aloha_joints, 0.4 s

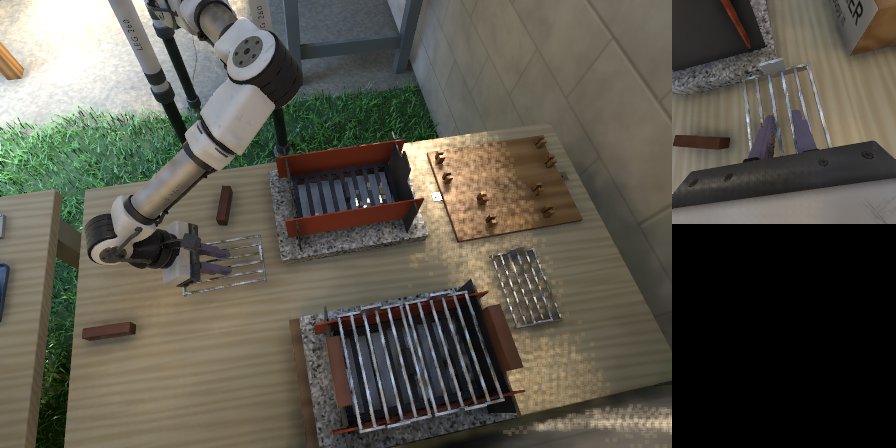R joints -30 105 114 102 94 101 -159, 725 -1 55, 1 63 -78, 100 0 1, 24. Torso joints 630. Base. Camera 1037 148 824, -42 11 -90, 19 98 3
[-0.517, 1.832, 1.982, 1.777, 1.639, 1.754, -2.774, 0.22, 0.630, 0.000, 0.000, 0.000]

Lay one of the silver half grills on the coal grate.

[-0.671, 2.011, 1.837, 1.910, 1.578, 1.772, -2.590, 0.00, 0.631, 0.000, 0.000, 0.000]
